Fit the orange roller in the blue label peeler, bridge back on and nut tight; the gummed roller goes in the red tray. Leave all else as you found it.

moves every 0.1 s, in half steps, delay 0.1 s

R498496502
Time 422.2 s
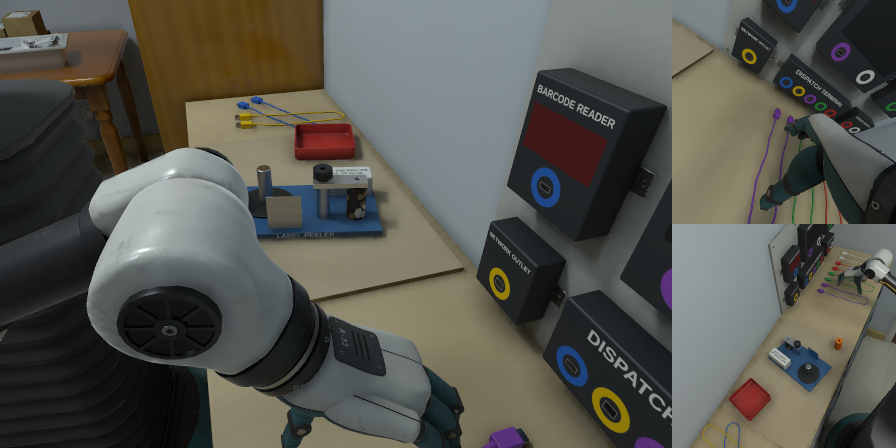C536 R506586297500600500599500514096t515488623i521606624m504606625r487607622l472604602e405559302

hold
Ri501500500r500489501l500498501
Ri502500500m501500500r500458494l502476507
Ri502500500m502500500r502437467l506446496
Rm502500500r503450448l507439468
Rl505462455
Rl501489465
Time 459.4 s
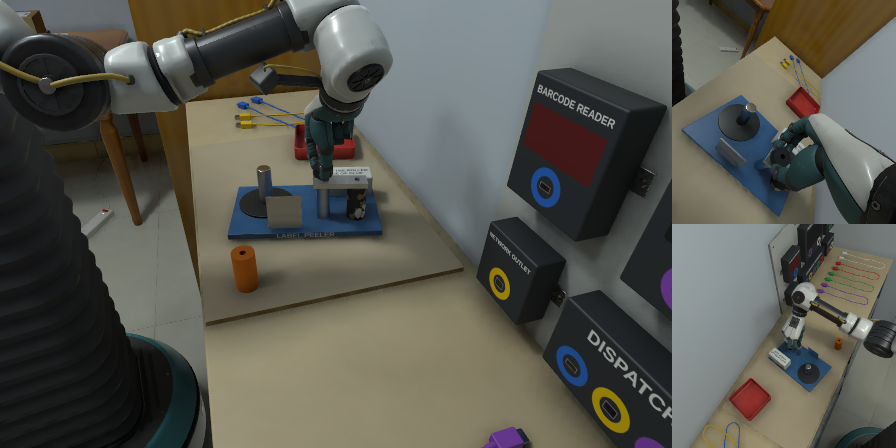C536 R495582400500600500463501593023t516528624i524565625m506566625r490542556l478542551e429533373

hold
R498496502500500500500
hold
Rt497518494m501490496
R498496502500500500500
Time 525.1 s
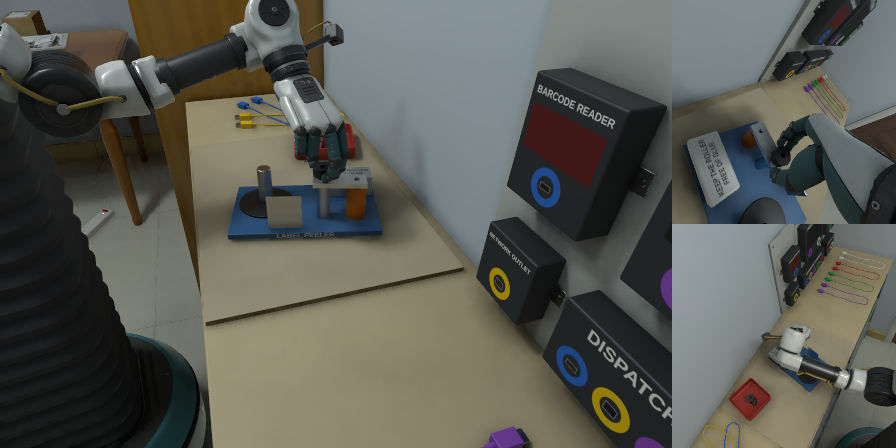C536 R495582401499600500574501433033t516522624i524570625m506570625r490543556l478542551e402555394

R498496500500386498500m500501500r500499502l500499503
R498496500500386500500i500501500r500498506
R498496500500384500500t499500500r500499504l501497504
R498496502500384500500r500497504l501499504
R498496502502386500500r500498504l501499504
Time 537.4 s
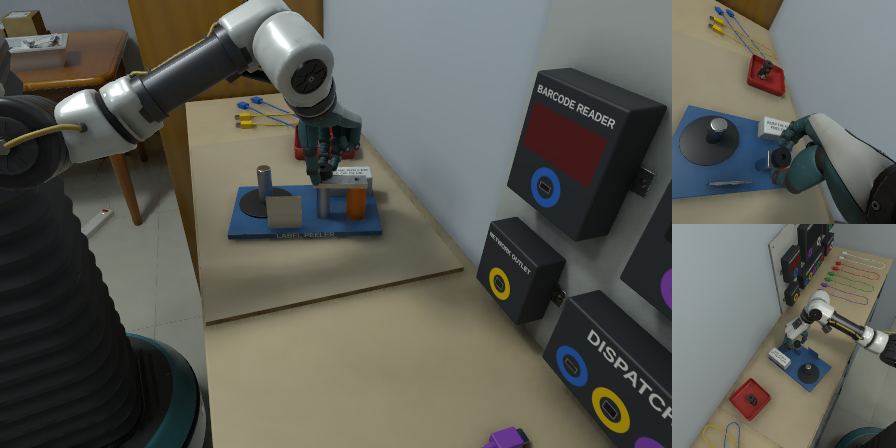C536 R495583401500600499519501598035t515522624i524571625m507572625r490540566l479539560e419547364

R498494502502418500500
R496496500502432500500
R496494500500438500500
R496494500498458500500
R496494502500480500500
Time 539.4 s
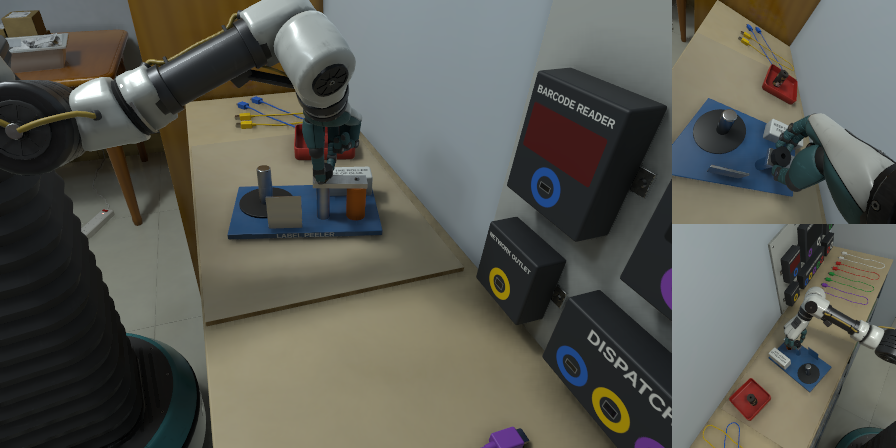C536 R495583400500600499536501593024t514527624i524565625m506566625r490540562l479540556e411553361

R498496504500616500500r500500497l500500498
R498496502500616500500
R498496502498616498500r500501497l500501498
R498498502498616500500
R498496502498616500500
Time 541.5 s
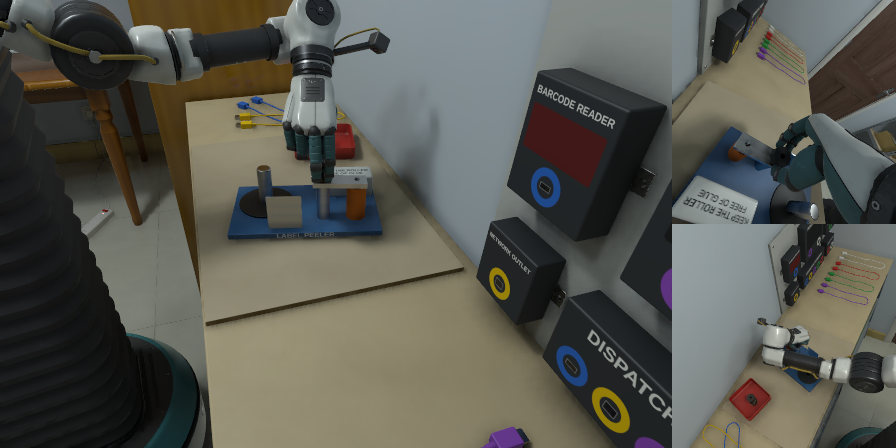C536 R495583401500600500502500400026t515525625i524566626m506566626r490543556l478542551e417538402

R496498502500414500500t500496500i500506500m500506500r500499502l500499501
R496496500500398500500t500497500r500497504l501498505
R496496500500390498500t500499500i500502500m500502500r500498506l500499503
R498496498500386498500r500500504l501498505
R498496500500384500500t500501500r500500503l500499504
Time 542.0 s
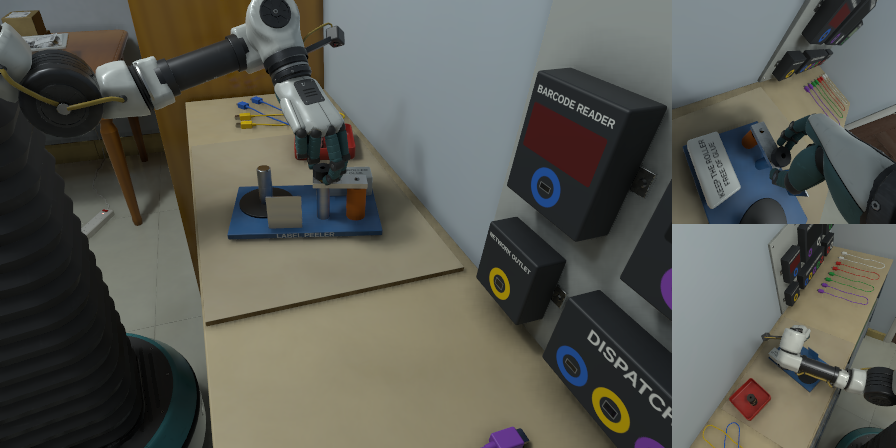C536 R495583401500600500574500433036t515521624i524572626m506572626r490541561l478541555e401556392

R498496500500386500500r500500502
R498498502500386500500r500500502l500500502
R498496502500384500500r500500502
R498496502502384500500r500500502l501500501
R498496500502384500500
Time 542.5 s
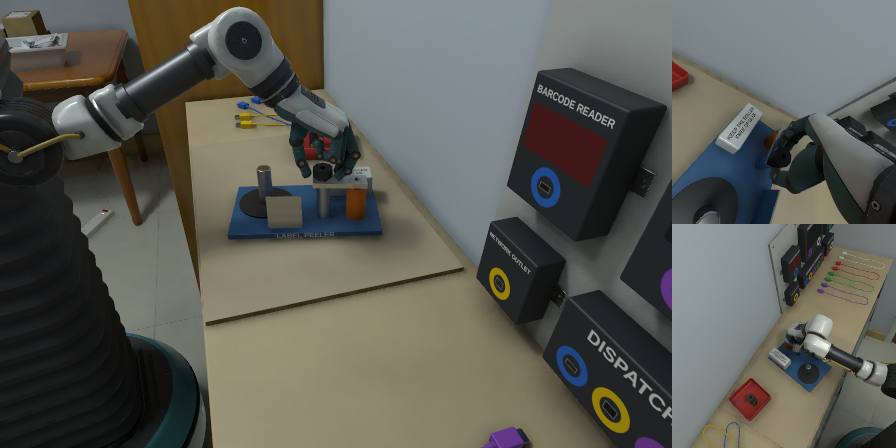C536 R495583401500600499596500527035t515522624i524572626m506572626r490541564l478539559e400561372

R496496500502384500500r500499501
R498496502502384502500
R498496502500384502500
R498496502502388502500
R498494500502392502500
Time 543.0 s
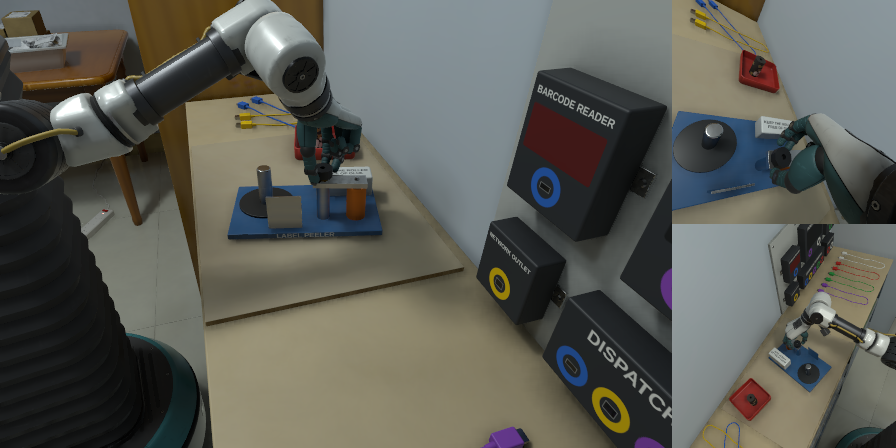C536 R495583401500600499528501596035t515522624i524572626m506572626r490540566l479539559e417549363

R498494500502410502500
R498494502500424500500
R496496502500434500500
R496494500500446500500
R494494499500470500500
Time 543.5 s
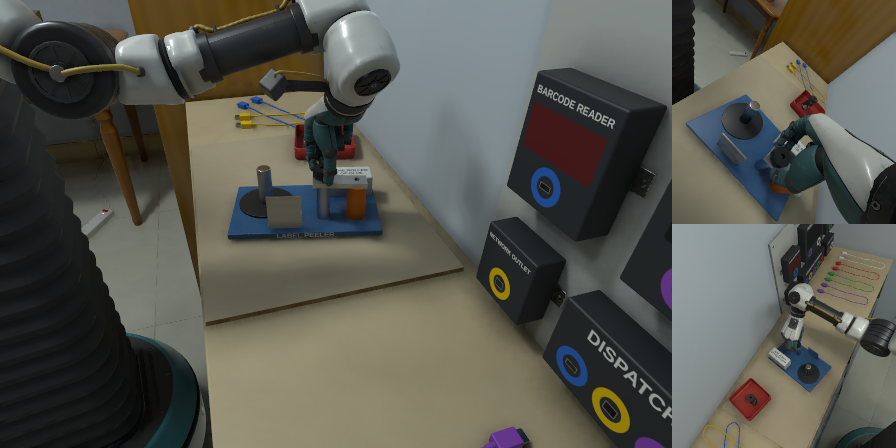C536 R495583401500600500458500591035t515522624i524572626m506572626r490540566l479539559e431530375

hold
hold
hold
Rt500505500i500494500m500494500
hold
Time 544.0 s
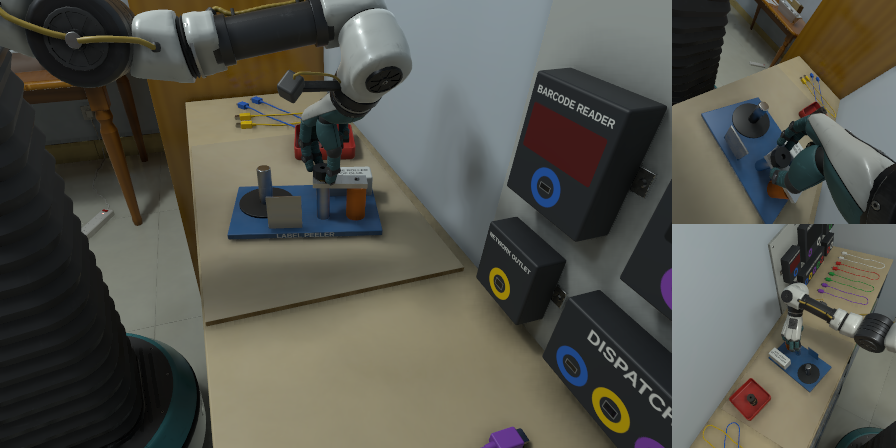C536 R495583400500600500451500587035t515522624i524572626m506572626r490540566l479539559e432528376

Rt500505500i500494500m500494500
R496496502500506500500t500500499i500493500m500499500
R498496502500526500500t500507498i499496498m500496498
R498496500500548498500t501516496i499493498m500493497r500500497l500500498
R496496500500560498500
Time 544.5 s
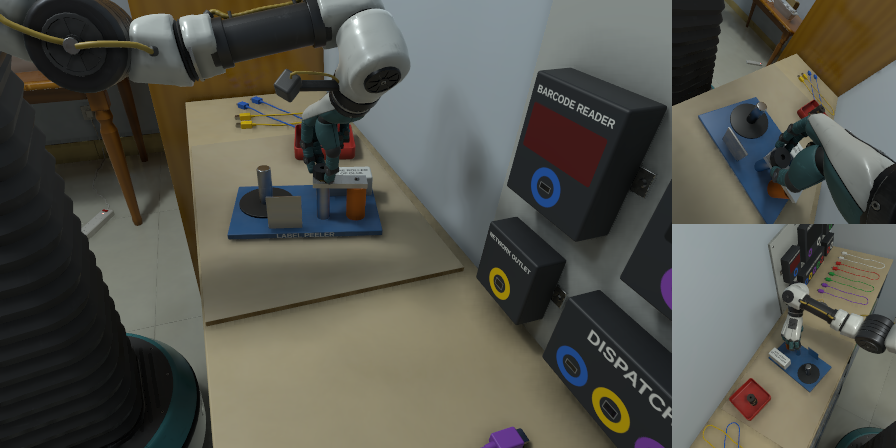C536 R495583401499600500461500592025t515526624i524566626m506566625r490540566l479539559e428535372

R496494502500570500500t502516496i498492498m500493498r500500497l501500497
R496496502500588500500r500500497
R496496502500604500500t503516495i498491497m500492497r500500497l501501498
R496496502500612500500t503518495i498490497r500500497l500500498
R498496502500614500500t504519495m500491497r500500497l500500498
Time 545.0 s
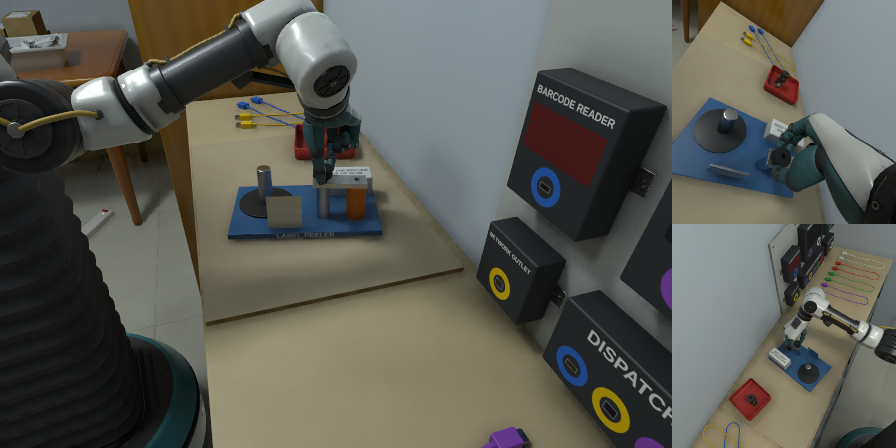C536 R495583400500600500534500594024t514528624i524566626m506566625r490540561l479540555e412553361

R498496502500616498500l500500498
R498496502498616498500r500501498l500501498
R496496502498614500500l500501498
R498496502498614500500
R498496502498614500500r499501499l500501499
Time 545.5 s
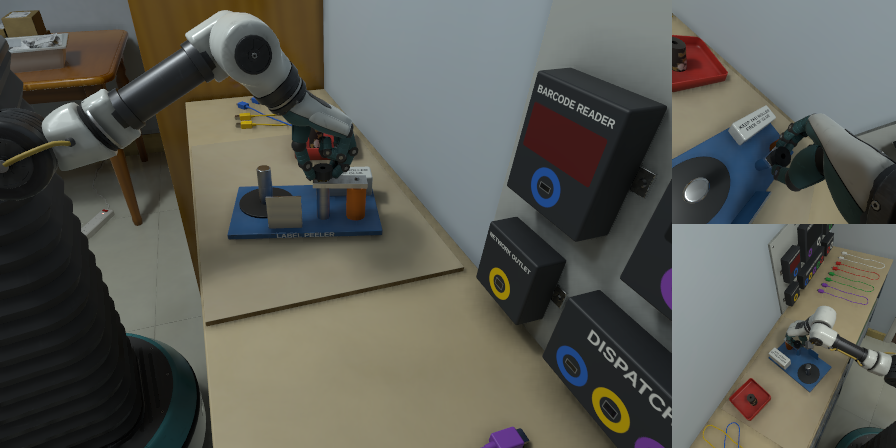C536 R495583400500600501598500521023t515528624i524566626m506566625r491541558l479541552e398562377

R498496502498616500500
R498496504498616502500
R498496504498616502500t503519494r500501499
R498496504498616502500
R498496502498614500500
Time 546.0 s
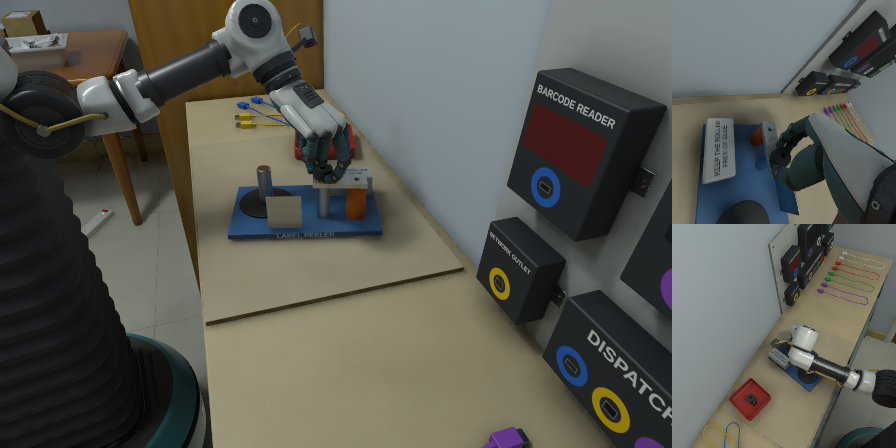C536 R495583400500600501570501429024t515528624i524566626m506566625r490542556l478541551e404553396

R498496502498606502500
R498496502498596502500
R496494502498564502500
hold
R496494502500506502500
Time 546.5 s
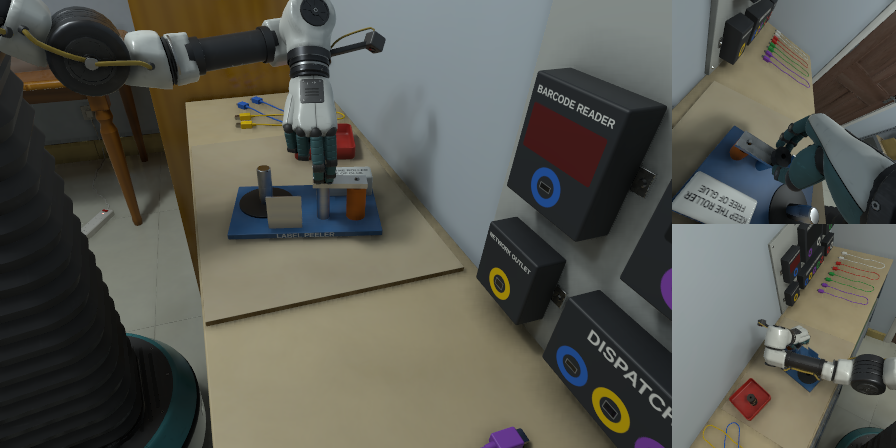C536 R495583401501600500502500400023t514528624i524566626m506566625r490542556l478542551e417537402

hold
Rt504513496i499492497m500494497r500501499l500500499
Rt502507499i499496499m500497499
Rt500501500i500499500m500499500r500499500l500500501
R498494502500482500500t499498500i500502500m500502500r500499501l500500501
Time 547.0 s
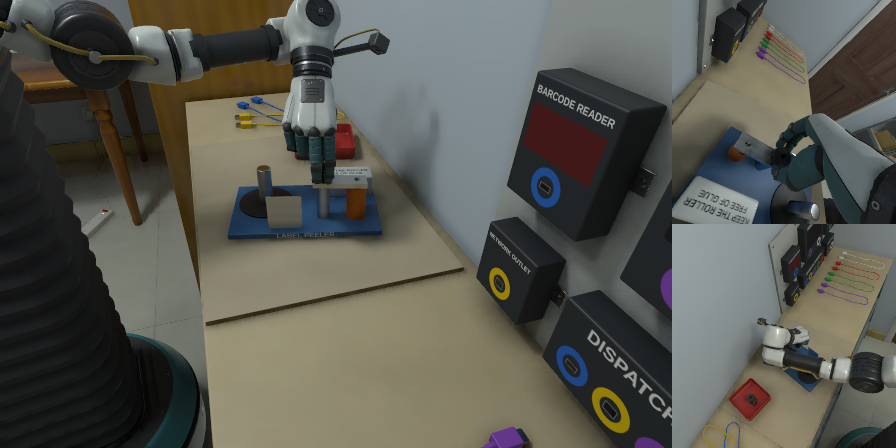C536 R495583401500600500501500400025t515527624i524567626m506566625r490543556l478542551e418537402

R498496502500446500500t499497500i500504500m500504500
R496498502500418500500t500495500i499505500m500505500r500500502l500500501
R494498499500400500500t500496500i500503500m500504500r500500504l501499504
R496496500500390500500t501498500i500501500m500502500r500499503l500499503
R498496498500386500500r500499506l501498505
